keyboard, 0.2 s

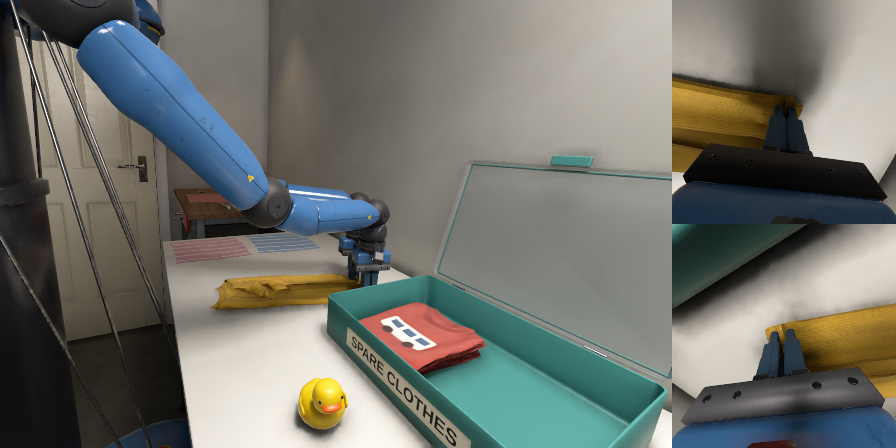R 111 372 803, 0 100 0, -97 1 -26, 9. L 78 372 925, 1 100 0, 97 -1 26, 5. Base. Camera 1169, 1 22 97, 100 -6 0

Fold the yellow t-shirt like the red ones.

R> d1 x3
